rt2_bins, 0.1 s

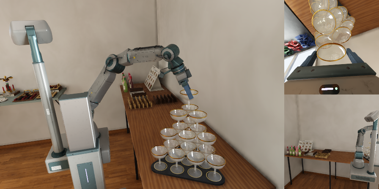R -239 -568 426, -12 -40 -91, 94 -34 2, 100. Base. Camera -1075 -177 729, 93 -17 -31, -20 -98 -6

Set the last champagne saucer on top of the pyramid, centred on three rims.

0 128 128 131 128 128 128 23 128 128 128
